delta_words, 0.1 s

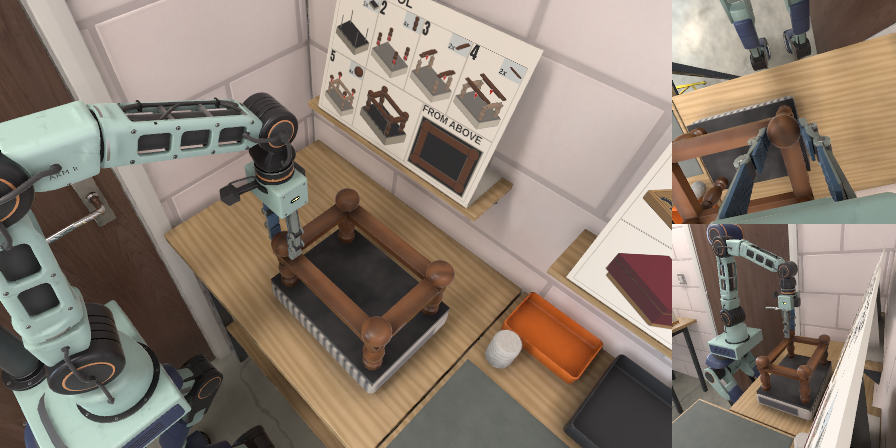R -103 708 519, -1 100 -2, -68 1 73, 49. Base. Camera 924, 0 79 62, 100 1 0

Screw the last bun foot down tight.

R left 1 tipnear 1 cw 28 tipright 1 close 9 B500500500
